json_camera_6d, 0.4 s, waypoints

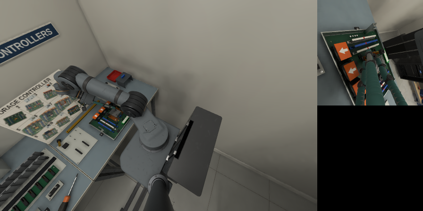R -344 1 800, 73 35 58, 68 -39 -62, 39. Base. Camera 751, 0 -51 -86
{"arm": {"position": [-0.344, 0.001, 0.800], "rotation": [-0.010, -0.853, 0.521, 0.681, -0.388, -0.622], "gripper": 0.039}, "base": [0.000, 0.000, 0.000]}

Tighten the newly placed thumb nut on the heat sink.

{"arm": {"position": [-0.334, -0.002, 0.797], "rotation": [-0.013, -0.855, 0.519, 0.937, -0.191, -0.291], "gripper": 0.039}, "base": [0.000, 0.000, 0.000]}
